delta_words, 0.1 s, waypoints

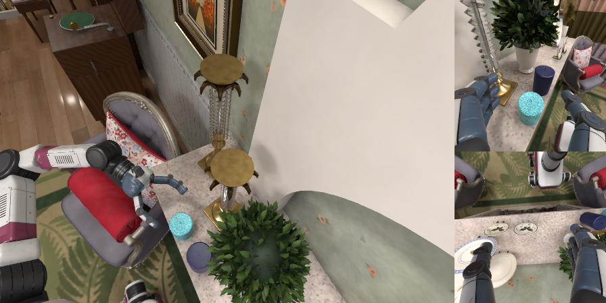R 64 502 -205, 0 100 0, -48 0 88, 126, tips 0 -75 145, 23 74 147, 0 74 147, -23 74 147. L -136 683 242, 79 34 -51, -55 1 -84, 106, tips 0 63 145, 23 -61 147, 0 -61 147, -23 -61 147. Camera 847, 5 84 54, 100 -5 0

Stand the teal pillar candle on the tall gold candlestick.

R right 0 L left 3 down 35 near 3 tipnear 4 cw 1 tipright 6 close 1t500500500i500500500m500500500r500500500
